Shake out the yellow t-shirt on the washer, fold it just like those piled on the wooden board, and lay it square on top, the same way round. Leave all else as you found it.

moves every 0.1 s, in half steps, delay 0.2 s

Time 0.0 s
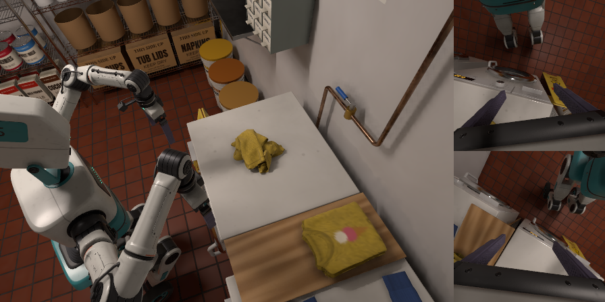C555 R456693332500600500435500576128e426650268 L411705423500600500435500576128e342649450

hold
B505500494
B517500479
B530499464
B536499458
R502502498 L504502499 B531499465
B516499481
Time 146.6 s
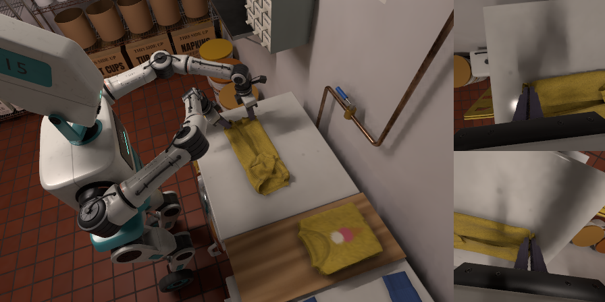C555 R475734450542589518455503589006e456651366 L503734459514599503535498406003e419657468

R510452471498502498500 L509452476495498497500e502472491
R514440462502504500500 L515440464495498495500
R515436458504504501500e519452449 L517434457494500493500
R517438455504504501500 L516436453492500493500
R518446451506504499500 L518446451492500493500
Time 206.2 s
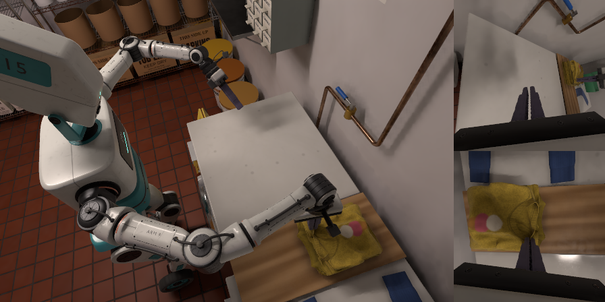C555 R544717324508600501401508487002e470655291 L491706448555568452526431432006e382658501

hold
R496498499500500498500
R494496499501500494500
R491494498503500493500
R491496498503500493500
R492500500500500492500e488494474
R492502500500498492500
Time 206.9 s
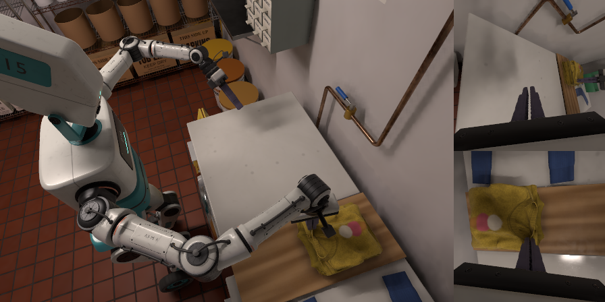C555 R542716324513599502402513487002e469655287 L491706448555568452526431432006e382658501

R492502500502496491500
R493502497502496491500
R491504498502496491500
R492504500502498491500
hold
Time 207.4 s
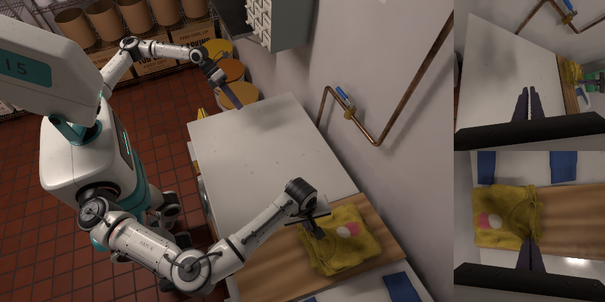C555 R540717323521598503403521485002e465655280 L491706448555568452526431432006e382659501

hold
hold
hold
R500500500500498500520
hold
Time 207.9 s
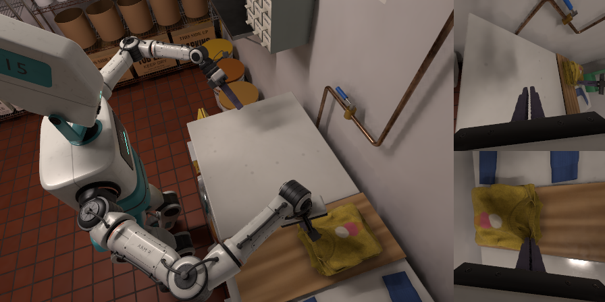C555 R540717324524597504404524485002e463655276 L491706448555568452526431432006e382659501

hold
R498498500
R494494499
R489488496
R489482494
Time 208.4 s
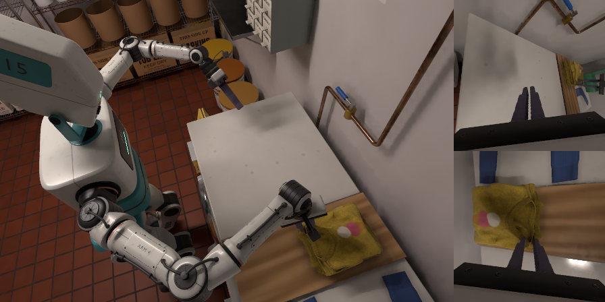C555 R539717324524597504404524484022e463655276 L491706448555568452526431432006e382659501

R491476496500500500504
R493474495
R495474495500500500507
R502472491
R511470485498500500507
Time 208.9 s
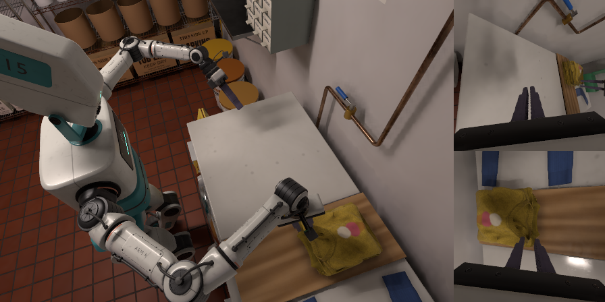C555 R537711322524597504404524484034e461654274 L491706448555568452526431432006e382659501

R517468482
R515470484500500500500
R510482490
hold
hold
